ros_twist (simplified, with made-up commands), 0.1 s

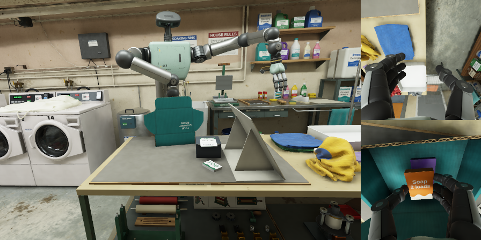R 446 -88 891, 15 -3 -99, 15 99 -1, 51, tips 0 -35 145, 23 33 146, 0 33 146, -23 33 147. L 553 544 1126, 8 14 -99, -89 45 -1, 65, tips 0 42 145, 23 -41 147, 0 -41 147, -23 -41 147. Base. Camera 1463 -316 1222, -94 25 -24, 26 96 -4

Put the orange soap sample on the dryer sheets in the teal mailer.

right_twist: {linear: {x: 0.000, y: -0.002, z: -0.060}, angular: {x: 0.00, y: 0.00, z: 0.00}}
right_gripper: {position: 0.036}
right_thumb: {thumb_x: 0.000, thumb_y: -0.017, thumb_z: 0.004}
right_index: {index_x: 0.000, index_y: 0.009, index_z: 0.005}
right_middle: {middle_x: 0.000, middle_y: 0.010, middle_z: 0.005}
right_ring: {ring_x: 0.000, ring_y: 0.009, ring_z: 0.005}
left_twist: {linear: {x: 0.000, y: 0.000, z: 0.000}, angular: {x: 0.00, y: 0.00, z: 0.00}}
left_gripper: {position: 0.065}
left_thumb: {thumb_x: 0.000, thumb_y: 0.000, thumb_z: 0.000}
left_index: {index_x: 0.000, index_y: 0.000, index_z: 0.000}
left_middle: {middle_x: 0.000, middle_y: 0.000, middle_z: 0.000}
left_ring: {ring_x: 0.000, ring_y: 0.000, ring_z: 0.000}
cmd_vel: {linear: {x: 0.000, y: 0.000}, angular: {z: 0.00}}
